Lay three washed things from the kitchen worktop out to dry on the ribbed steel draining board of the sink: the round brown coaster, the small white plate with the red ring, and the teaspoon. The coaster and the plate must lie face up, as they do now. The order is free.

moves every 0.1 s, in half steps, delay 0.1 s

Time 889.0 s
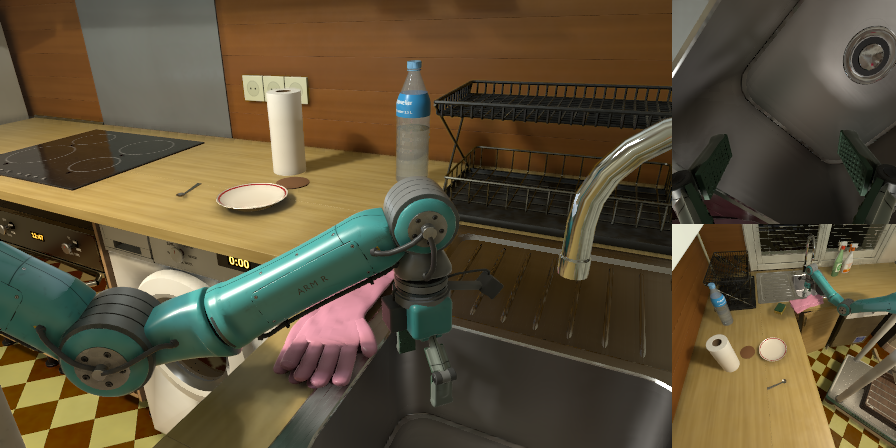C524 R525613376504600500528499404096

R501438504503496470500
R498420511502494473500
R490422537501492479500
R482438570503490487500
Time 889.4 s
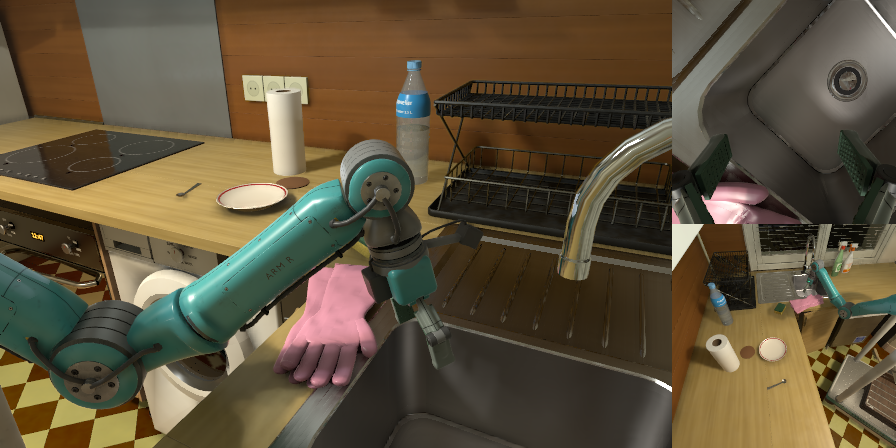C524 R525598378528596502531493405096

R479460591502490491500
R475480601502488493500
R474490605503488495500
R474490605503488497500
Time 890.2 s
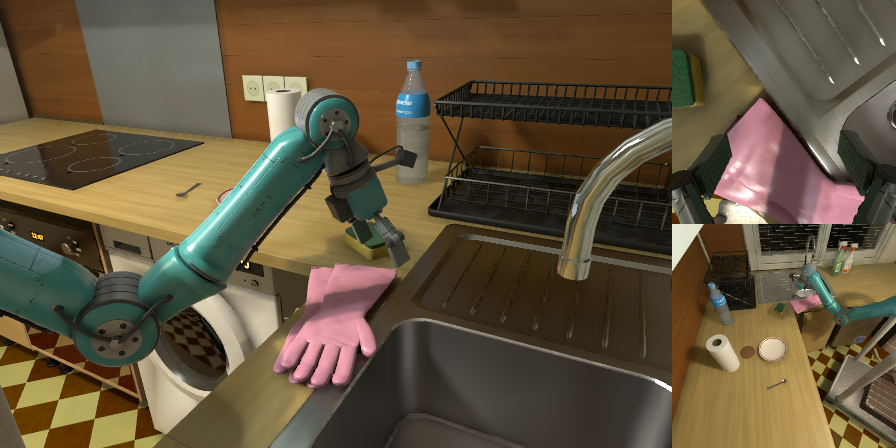C524 R515589423534594511547494412096

R469494604502488501500
R469494602502488501500
R467496601502488501500
R465496601502488501500
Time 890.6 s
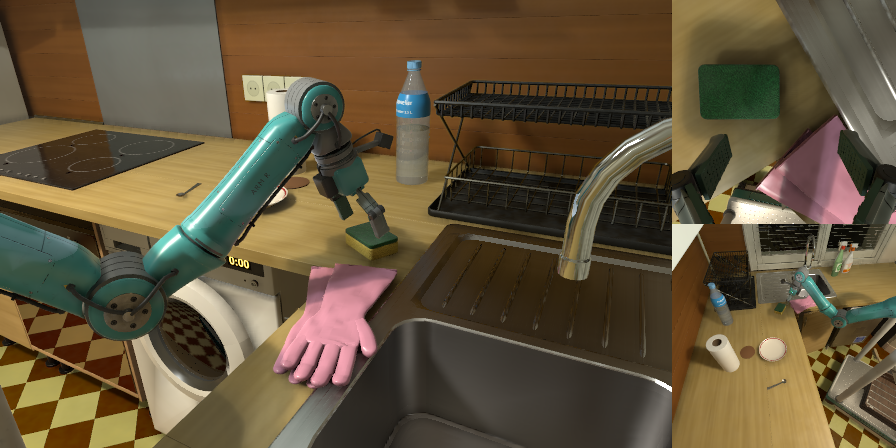C524 R510589444532594515553495416096

R463498602500488502500
R461498602500488502500
R460500600502488501500
R460502598502488501500
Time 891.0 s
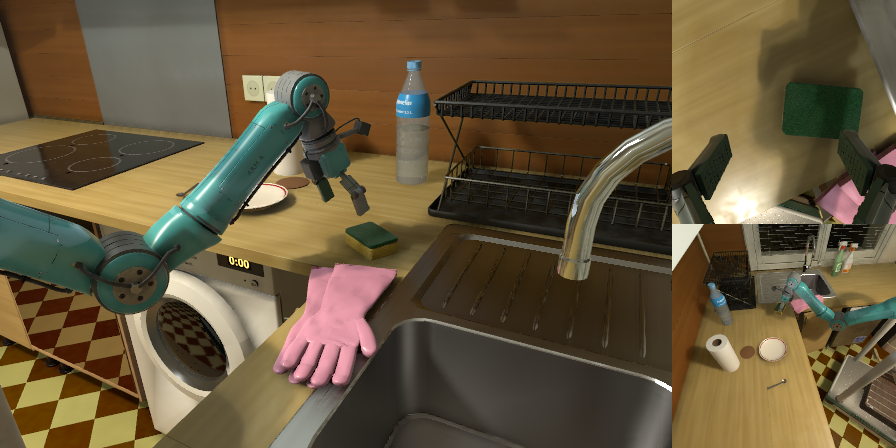C524 R501589470528594518562497422096

R458502599500488502500
R455500597500488502500
R455502597502488500500
R455504597504488499500
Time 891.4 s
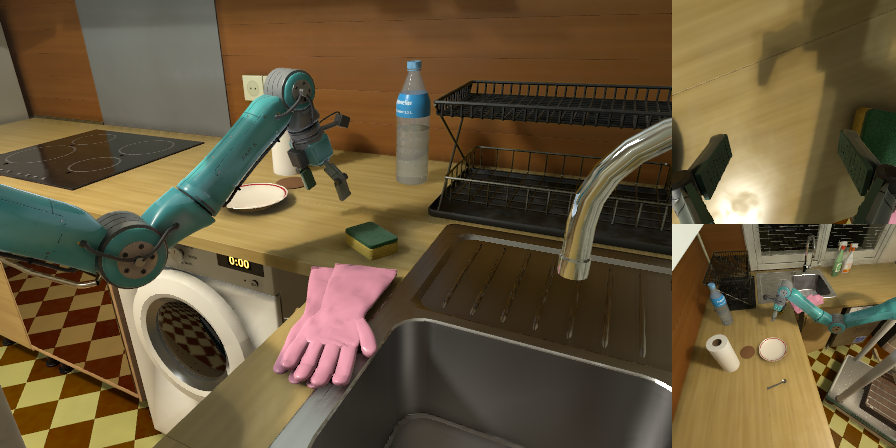C524 R492590492525595521569497428096

R455506595504488499500
R455504595505488497500
R453504596507488494500
R451506596509488494500
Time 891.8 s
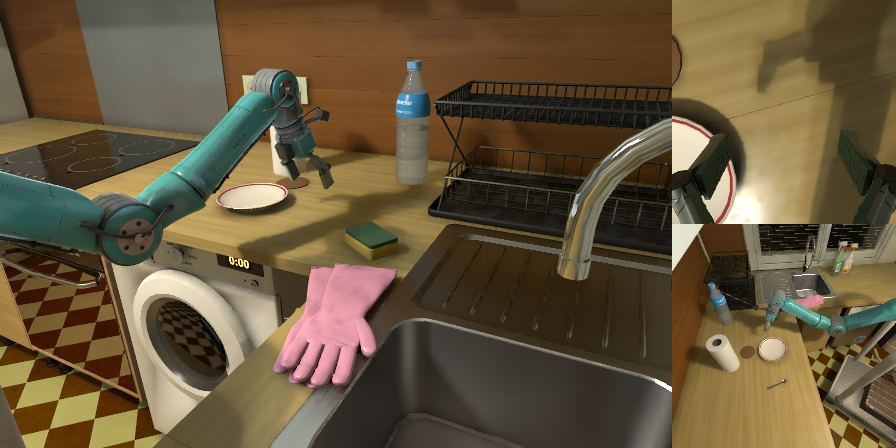C524 R482592515525594525575498434096

R451506596509488496500
R453506594507488496500
R454506591507488496500
R454506589509490496500
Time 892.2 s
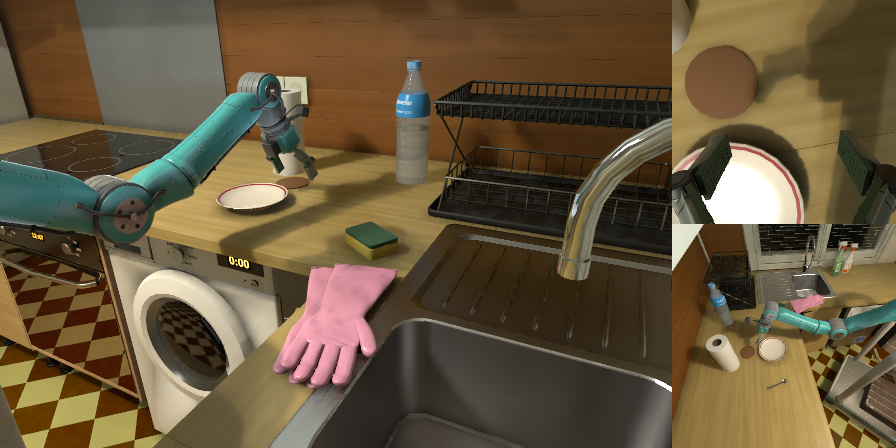C524 R471594537525591532581499441096

R459504578510492498500
R469504559506492499500
R481500533504494499500
hold
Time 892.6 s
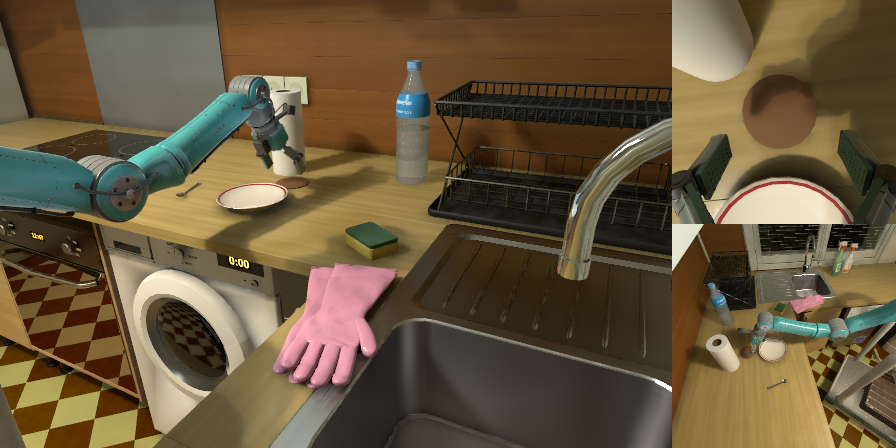C524 R463596553524590537584500446096

hold
hold
R500496498
hold
R500498500
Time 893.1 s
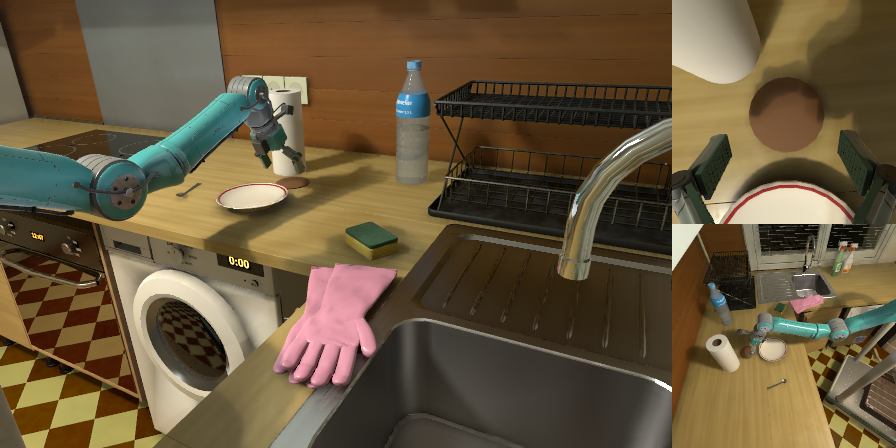C524 R463596553524589538585500447096

R509508510501500498500
R518518524503500497500
R523526534505500497500
R525528535507500496500
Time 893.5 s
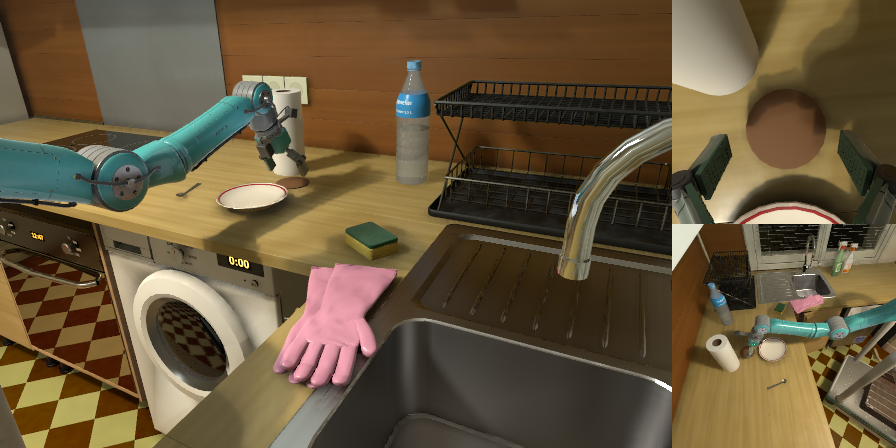C524 R466600558525588540585500447096

R521522528507500496500
R514514517505500497500
R506512507
R500510498
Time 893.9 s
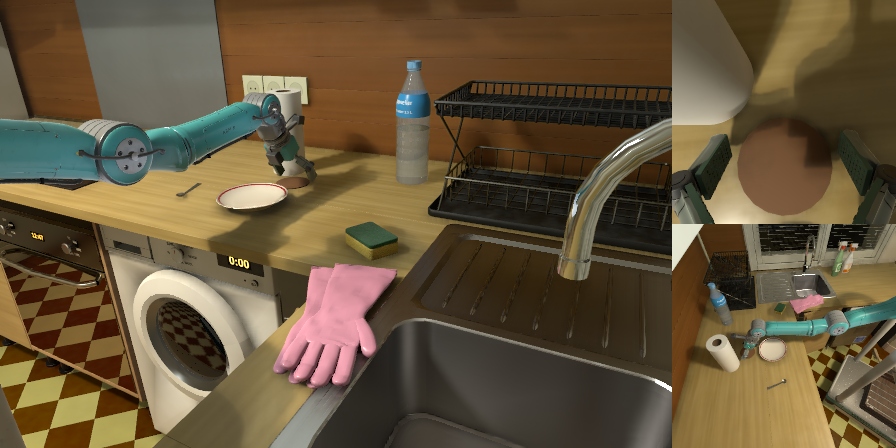C524 R470605563527586543585500447096

R494508491498500500500
R493504487497500503500
R494500491
R497498495498500500500
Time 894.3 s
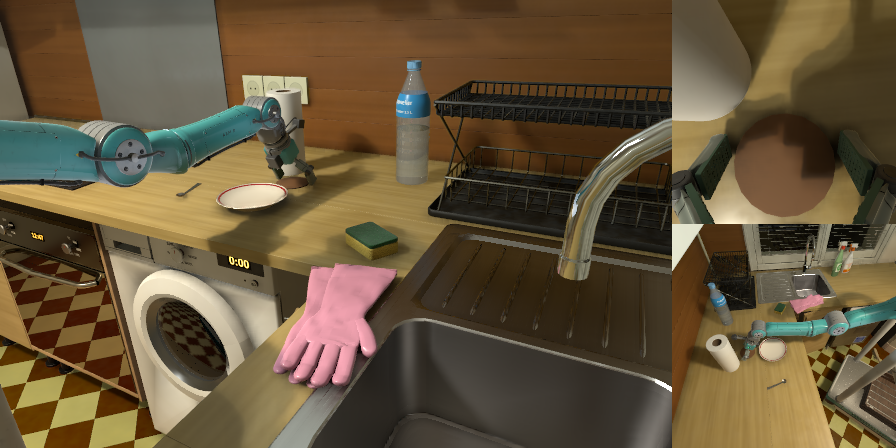C524 R470607562526587542585500447096

hold
hold
R497498497500500500460
R499498496500500500460
R499498496500500500490
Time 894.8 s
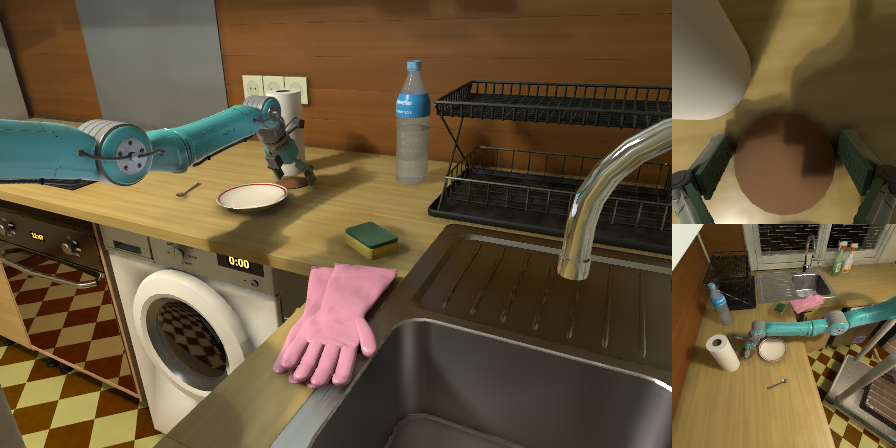C524 R469607562526587541585500447096

R497500497500500500490
R497506497500500500490
R499506496500500500490
R499506496500500500490
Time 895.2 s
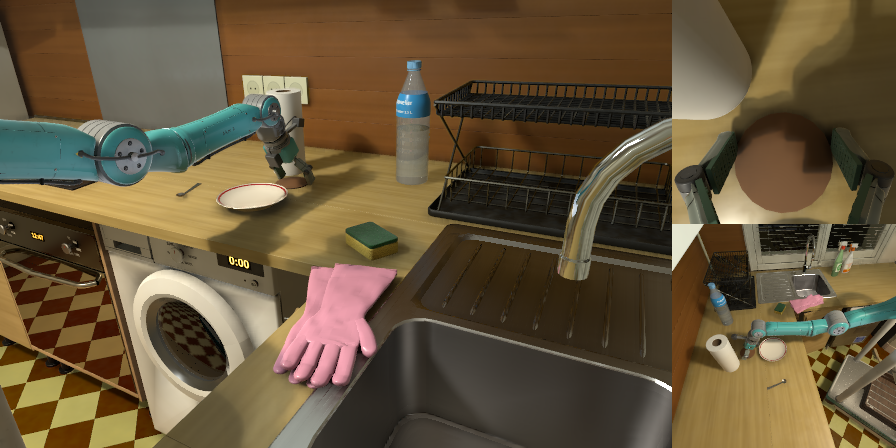C524 R469606562526587541585500447086

R499506496500500500490
R499504496500500500490
R499488496500500500490
R502470493
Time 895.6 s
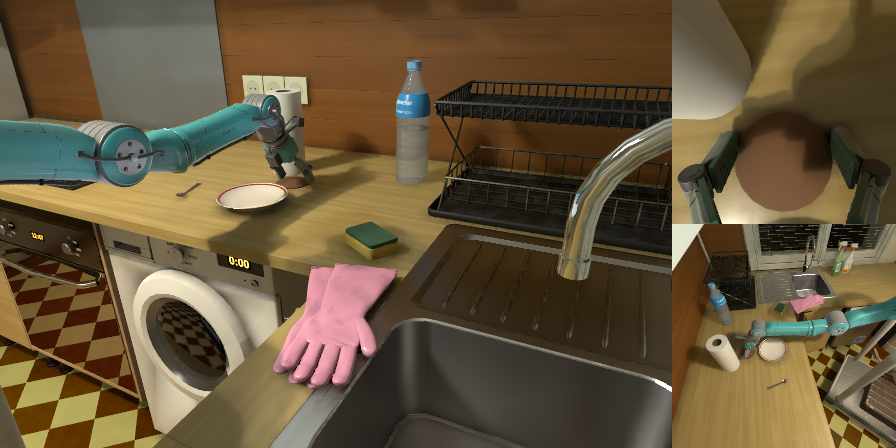C524 R469606562526587541585500447084

R505456488
R507460486
R504476491
hold
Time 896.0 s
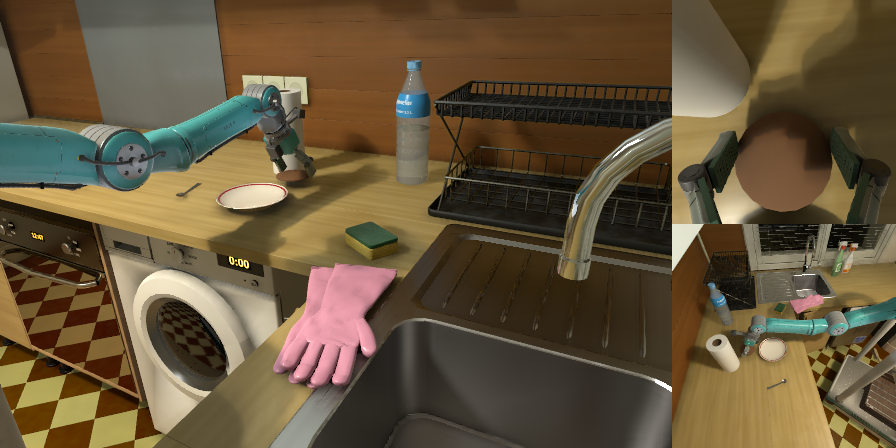C524 R471599560526587541585500447084

hold
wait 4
R497494497
R497492495
hold
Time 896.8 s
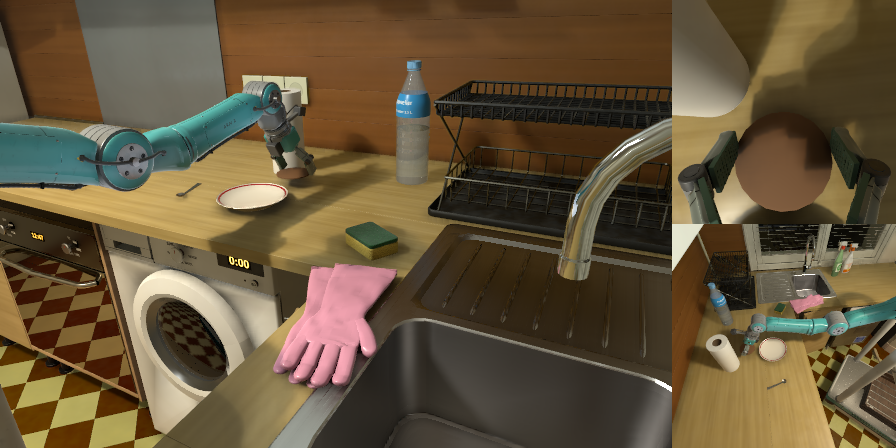C524 R471599560526587541585500447084

hold
hold
hold
R508482484
R521468468500504500500
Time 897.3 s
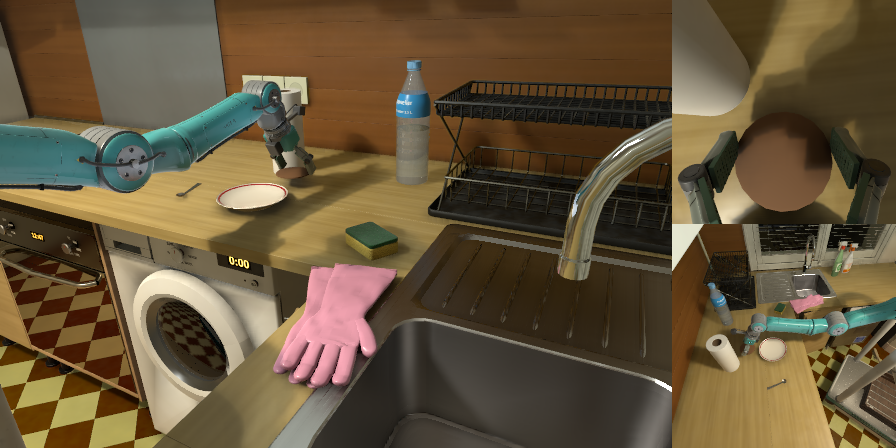C524 R471598560526587541585500447084

R539464447500506500500
R551466430500510500500
R559478420500512500500
R562484417500514500500
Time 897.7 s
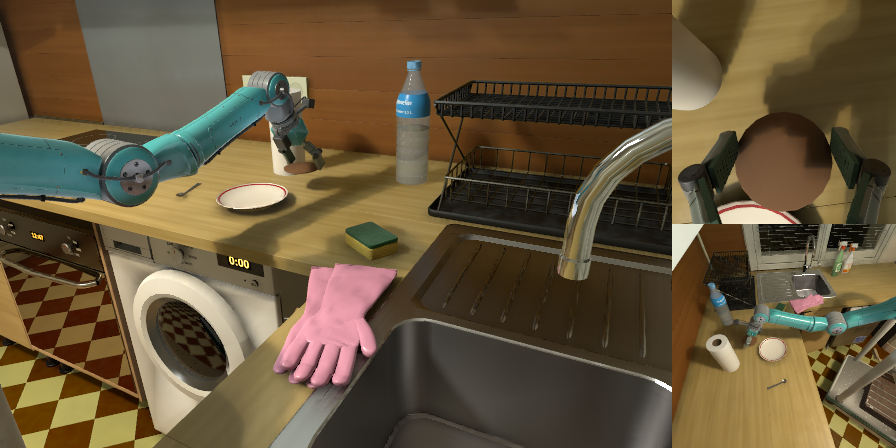C524 R479592549528587540582500443084

R564488415500514500500
R564488415500514500500
R562490415500514500500
R562490415500514498500
